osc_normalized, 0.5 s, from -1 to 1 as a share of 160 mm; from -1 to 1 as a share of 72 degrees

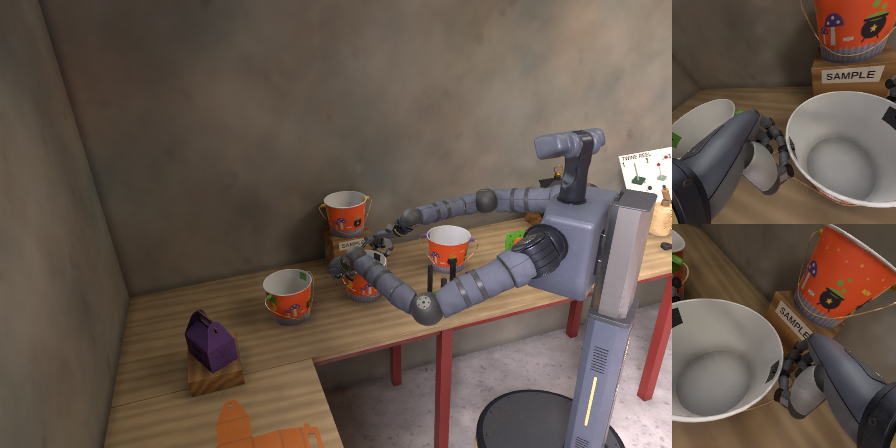R 688 96 121, 12 16 -98, 99 -12 10, 1, tips 17 35 106, 19 56 108, 7 45 63, -10 43 55, -22 42 50. L 707 287 119, 10 -39 -92, -99 -1 -10, 0, tips 17 -35 105, 19 -56 108, 6 -45 63, -10 -43 56, -22 -42 51. Base. Camera -274 1449 1063, 59 -68 -43, -78 -63 -7

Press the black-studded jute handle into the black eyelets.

[0.004, 0.061, -0.003, 0.006, 0.002, -0.077, 1.00, -0.001, 0.006, -0.006, 0.002, -0.009, -0.004, 0.000, 0.000, 0.000, 0.001, -0.001, 0.007, -0.002, 0.000, 0.007, -0.004, -0.060, 0.002, -0.007, -0.002, 0.096, 1.00, -0.008, -0.001, -0.002, 0.000, 0.000, 0.000, 0.000, 0.000, 0.000, 0.000, 0.000, 0.000, 0.000, 0.000, 0.000, 0.000, 0.000, 0.000]
